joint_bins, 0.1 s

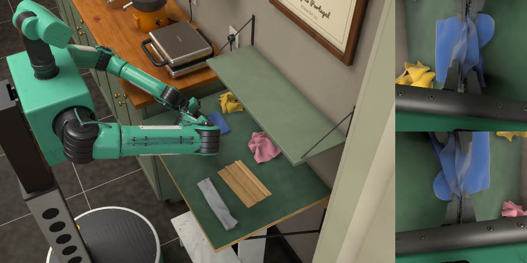R joints 75 14 -121 89 22 -54 22, 630 1 32, 64 14 -76, 77 0 64, 4. L joints 44 34 -77 92 -157 39 144, 643 82 32, 60 -38 -71, -70 18 -69, 9. Torso joints 756. Base. Camera 25 -1251 1504, 28 63 -72, 89 -45 -5

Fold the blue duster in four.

128 128 128 128 128 128 128 22 128 128 128 128 128 128 128 22 128 128 128 128
